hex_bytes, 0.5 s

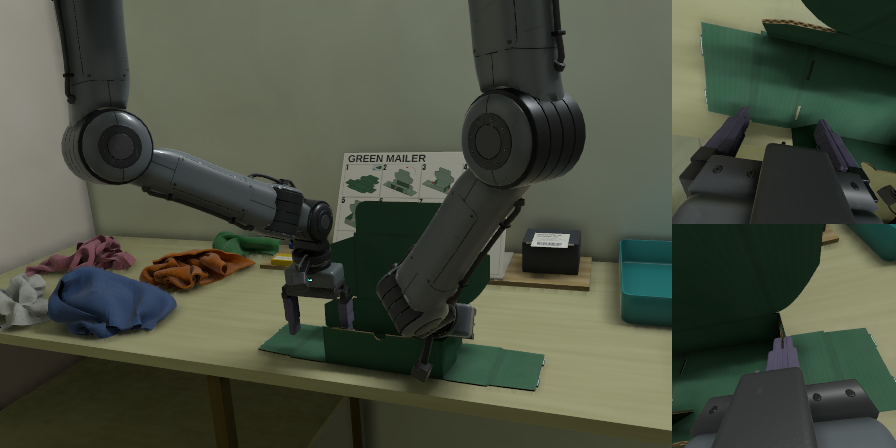R 170 470 996, 33 53 78, 92 0 -39, 2. L -64 475 1042, 2 100 5, 92 0 -39, 94. Base. Camera 525, -2 26 97, 100 8 0

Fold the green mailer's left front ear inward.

800800800800800800FFB96F7F47617CF8DF807000800800800
